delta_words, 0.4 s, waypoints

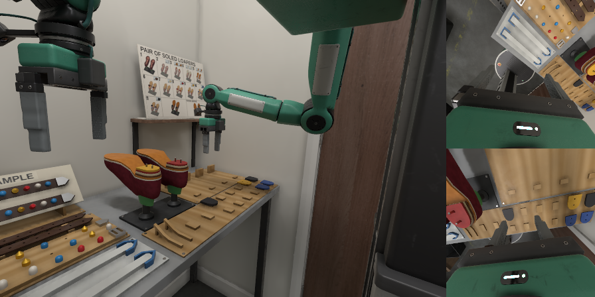R -38 156 844, 0 100 0, 56 0 83, 60. L -227 52 336, 0 100 0, 7 0 100, 110. Base. Camera 353, 1 18 98, 100 -5 0

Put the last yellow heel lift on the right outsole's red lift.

R right 84 down 75 away 91 tipaway 0 L right 0 B500500500
